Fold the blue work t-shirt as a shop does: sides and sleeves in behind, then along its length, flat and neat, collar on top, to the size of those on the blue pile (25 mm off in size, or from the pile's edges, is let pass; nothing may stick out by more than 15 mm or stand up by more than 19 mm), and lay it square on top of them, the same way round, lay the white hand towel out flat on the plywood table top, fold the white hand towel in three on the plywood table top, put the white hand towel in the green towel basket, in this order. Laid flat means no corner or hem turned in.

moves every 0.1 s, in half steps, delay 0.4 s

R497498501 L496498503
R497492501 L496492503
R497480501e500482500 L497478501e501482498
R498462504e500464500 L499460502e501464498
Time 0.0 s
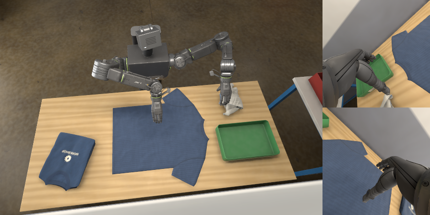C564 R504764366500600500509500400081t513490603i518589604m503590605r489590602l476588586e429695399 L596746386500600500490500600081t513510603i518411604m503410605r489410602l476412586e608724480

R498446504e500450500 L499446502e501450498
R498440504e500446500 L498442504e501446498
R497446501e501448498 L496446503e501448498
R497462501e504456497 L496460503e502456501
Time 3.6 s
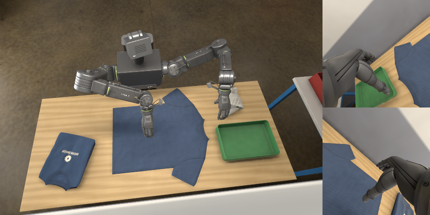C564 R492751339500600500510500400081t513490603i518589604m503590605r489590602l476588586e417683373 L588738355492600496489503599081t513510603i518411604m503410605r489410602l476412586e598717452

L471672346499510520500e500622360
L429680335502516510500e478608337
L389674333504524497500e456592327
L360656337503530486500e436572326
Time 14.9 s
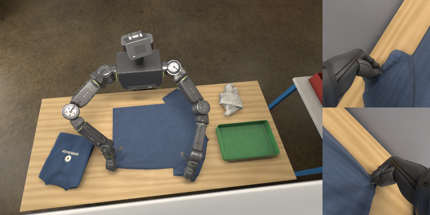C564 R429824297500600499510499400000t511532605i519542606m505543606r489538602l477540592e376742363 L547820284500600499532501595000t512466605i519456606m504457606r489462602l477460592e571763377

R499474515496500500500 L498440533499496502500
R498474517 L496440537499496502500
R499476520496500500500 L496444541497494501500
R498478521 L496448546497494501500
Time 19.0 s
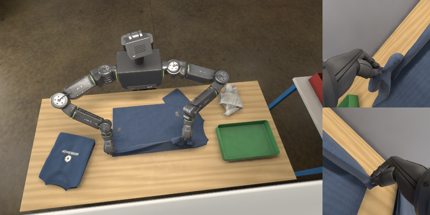C564 R427810320502599485509484402000t511532605i519542606m505543606r489538602l477540592e360740378 L543788339498599489513511599000t512466605i519456606m504457606r489462602l477460592e601745420

R499500502
hold
hold
R499500502
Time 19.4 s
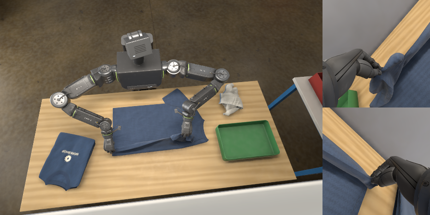C564 R427810322502599484509484402000t511532605i519542606m505543606r489538602l477540592e359740379 L542789342499599489512511599000t512466605i519456606m504457606r489462602l477460592e601745421

R498500499 L500498500
R499500497 L499498497 B498500500
R501498494 L500498496 B497500500
R501498494 L501498494 B495500500
R500498491 L502498492 B495500500
R500500487 L502498488 B494500500
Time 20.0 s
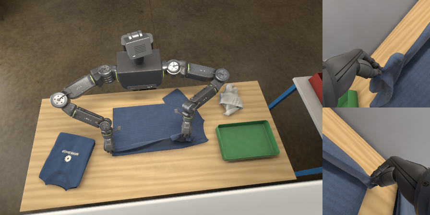C564 R427810322502599484509484402000t511532605i519542606m505543606r489538602l477540592e359740379 L542789342499599489512511599000t512466605i519456606m504457606r489462602l477460592e601745421

R502498483 L502498483 B493500500
R501498480 L501500480 B491500500
R501498480 L501498480 B490500500
R501498478 L501498478 B489500500
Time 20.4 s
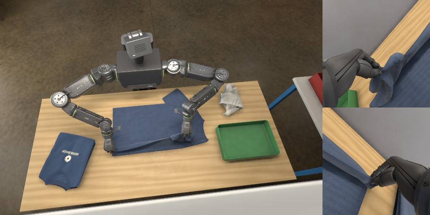C564 R427810322502599484509484402000t511532605i519542606m505543606r489538602l477540592e360740381 L542789342499599489512511599000t512466605i519456606m504457606r489462602l477460592e601745422

R502498474e515492481 L502498474 B489500500
R502498471 L502500471 B488500500
R503498470 L503500470 B487500500
R503500470 L503498470 B486500500
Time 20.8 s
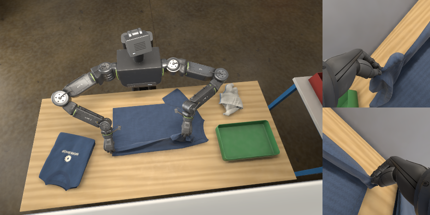C564 R427810322502599484509484402000t511532605i519542606m505543606r489538602l477540592e361740383 L542789343499599489512511599000t512466605i519456606m504457606r489462602l477460592e600746424

R503498468 L503496468 B486500500
R503498465 L504498466 B485500500
R504498463 L504498463 B484500500
R504498462 L504498463 B484500500
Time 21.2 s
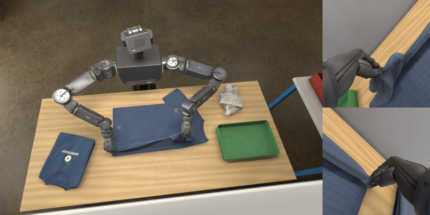C564 R427810323502599484509484402000t511532605i519542606m505543606r489538602l477540592e362739386 L542789343499599490512510599000t512466605i519456606m504457606r489462602l477460592e598747426

R503498461 L502498462 B484500499
R504498459 L504498459 B483500499
R504498459e525494479 L504500459 B483500500
R504498462e526492477 L505498460 B483500500
